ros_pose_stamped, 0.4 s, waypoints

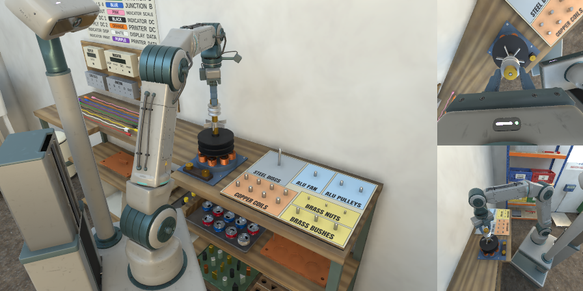R 350 390 267, 0 0 -100, -21 -98 0, 40. Base. Camera 78 -622 668, 23 84 -49, 96 -29 -4
pose: {position: {x: 0.3505, y: 0.3897, z: 0.2670}, orientation: {x: -0.994, y: 0.105, z: 0.001, w: 0.000}}
gripper: {position: 0.0401}
base: {forward: 0.0000, left: 0.0000, turn_left: 0.000}

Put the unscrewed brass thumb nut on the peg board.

pose: {position: {x: 0.3502, y: 0.3894, z: 0.2670}, orientation: {x: -0.847, y: 0.531, z: 0.000, w: 0.000}}
base: {forward: 0.0001, left: 0.0000, turn_left: 0.000}
